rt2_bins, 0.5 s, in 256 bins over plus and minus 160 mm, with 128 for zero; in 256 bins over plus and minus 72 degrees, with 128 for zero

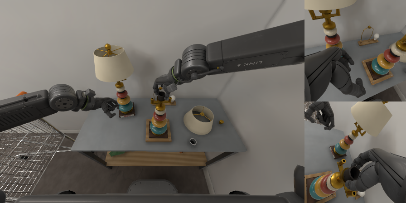R 451 -40 346, -1 -2 -100, 73 68 -2, 33, tips 12 16 104, 20 62 105, 6 62 106, -8 33 54, -18 33 49. L 410 162 272, -25 -64 -72, -95 3 31, 23, tips 13 -15 91, 14 -64 91, 5 -37 63, -8 -33 55, -18 -33 50. Base. Head 0 48. Camera 131 1 657, 67 0 -74, 0 -100 0

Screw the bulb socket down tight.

0 128 128 127 128 128 85 214 128 133 127 128 124 128 127 124 127 128 129 129 128 128 129 128 128 128 128 128 128 180 128 128 128 128 128 128 128 128 128 128 128 128 128 128 128 128 128 128 128 128
